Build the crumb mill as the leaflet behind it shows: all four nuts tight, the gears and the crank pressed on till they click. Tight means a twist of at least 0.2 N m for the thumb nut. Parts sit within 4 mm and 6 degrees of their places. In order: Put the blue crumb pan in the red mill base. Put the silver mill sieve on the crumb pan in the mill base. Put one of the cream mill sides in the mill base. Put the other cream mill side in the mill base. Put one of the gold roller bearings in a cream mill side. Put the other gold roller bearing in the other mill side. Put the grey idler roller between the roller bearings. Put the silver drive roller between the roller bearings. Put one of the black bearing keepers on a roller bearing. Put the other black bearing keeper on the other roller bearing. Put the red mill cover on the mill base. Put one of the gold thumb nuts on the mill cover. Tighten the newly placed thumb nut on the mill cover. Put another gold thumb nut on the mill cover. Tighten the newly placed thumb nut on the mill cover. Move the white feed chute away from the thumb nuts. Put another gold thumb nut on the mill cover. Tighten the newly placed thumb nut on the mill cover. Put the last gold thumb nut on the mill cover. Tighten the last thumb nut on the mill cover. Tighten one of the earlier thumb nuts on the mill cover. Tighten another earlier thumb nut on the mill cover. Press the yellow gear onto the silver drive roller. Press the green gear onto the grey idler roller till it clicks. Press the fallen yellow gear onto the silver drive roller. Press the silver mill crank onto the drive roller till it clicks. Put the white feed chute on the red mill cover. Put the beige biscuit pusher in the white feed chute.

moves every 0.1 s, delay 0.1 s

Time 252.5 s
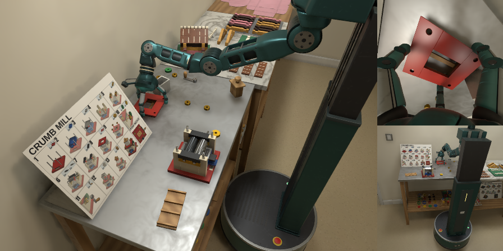C543 R457697497500600499529501596133t500427654i567539653m436537653e525642495

R501472500e500479500
R501473500e500478500
R501476500e500478500
R500479500e500478500
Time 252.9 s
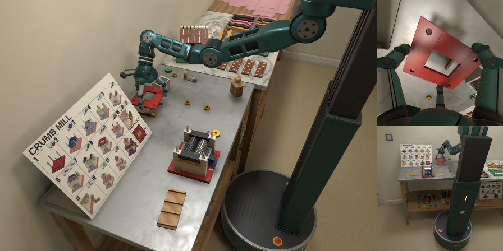C543 R457684497500600499529501596133t500427654i567539653m436537653e525632495

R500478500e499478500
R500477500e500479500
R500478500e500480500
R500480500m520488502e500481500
